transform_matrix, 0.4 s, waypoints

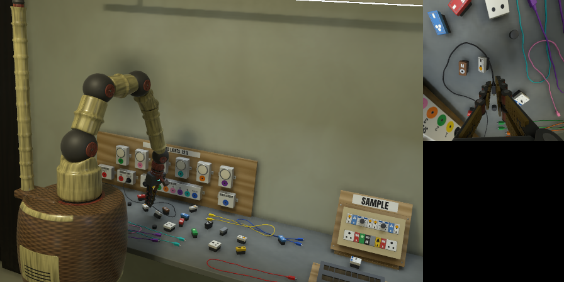R 582 -1 87, 9 22 -97, -93 37 -1, 11. Base. Camera -1093 -902 968, 91 32 -27, 35 -93 8
matrix: -0.353 -0.931 0.093 0.582 -0.904 0.365 0.221 -0.001 -0.240 -0.006 -0.971 0.087; gripper: 0.011
base: 0.000 0.000 0.000

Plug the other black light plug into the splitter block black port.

matrix: -0.709 -0.682 0.179 0.608 -0.662 0.732 0.163 -0.058 -0.242 -0.003 -0.970 0.181; gripper: 0.000
base: 0.000 0.001 0.000
